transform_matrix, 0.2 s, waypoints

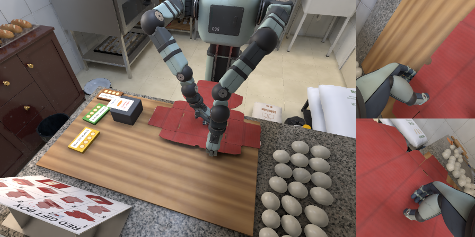R 424 -18 781, -8 -23 -97, -1 97 -23, 28, tips 13 18 105, 18 58 105, 3 58 104, -10 60 102. L 567 62 793, -50 0 -87, -87 -2 50, 45, tips 13 -11 104, 18 -69 105, 3 -68 105, -10 -69 103. Base. Camera 1075 95 1514, -63 -22 -75, -31 95 -2
right matrix: -0.997 -0.006 -0.075 0.424 0.011 0.973 -0.231 -0.018 0.075 -0.231 -0.970 0.781; gripper: 0.028; thumb: 0.013 0.018 0.105; index: 0.018 0.058 0.105; middle: 0.003 0.058 0.104; ring: -0.010 0.060 0.102
left matrix: 0.022 -0.868 -0.497 0.567 -1.000 -0.022 -0.005 0.062 -0.007 0.497 -0.868 0.793; gripper: 0.045; thumb: 0.013 -0.011 0.104; index: 0.018 -0.069 0.105; middle: 0.003 -0.068 0.105; ring: -0.010 -0.069 0.103
base: 0.000 0.000 0.000

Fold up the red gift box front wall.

right matrix: -0.997 -0.003 -0.078 0.424 0.016 0.971 -0.240 -0.021 0.077 -0.240 -0.968 0.775; gripper: 0.031; index: 0.018 0.062 0.106; middle: 0.003 0.061 0.105; ring: -0.011 0.061 0.102
left matrix: 0.022 -0.868 -0.495 0.567 -1.000 -0.023 -0.004 0.062 -0.008 0.495 -0.869 0.794; gripper: 0.044; index: 0.018 -0.068 0.105; ring: -0.010 -0.068 0.102
